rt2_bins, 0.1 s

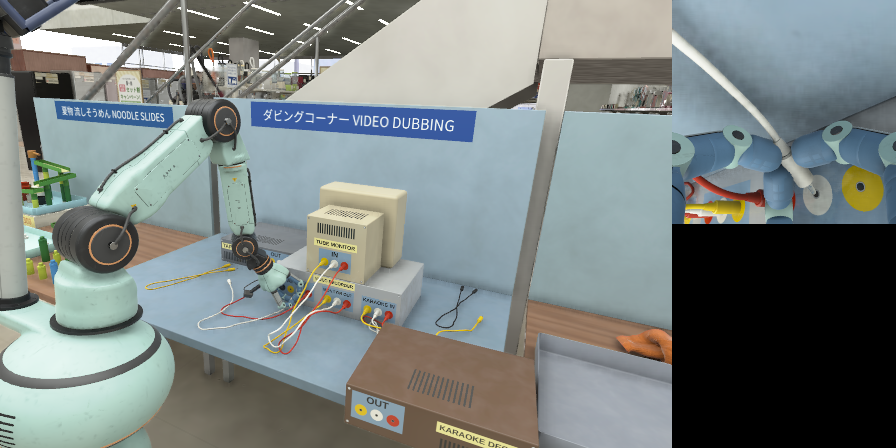R 462 -168 24, 42 -40 -82, 90 28 33, 7, tips 0 -10 131, 12 7 132, -9 2 130. Base. Camera -498 -753 622, 87 41 -29, 43 -90 4

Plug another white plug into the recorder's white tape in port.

0 130 127 128 128 128 128 255 128 128 128 128 128 128 128 128 128 128 128 128
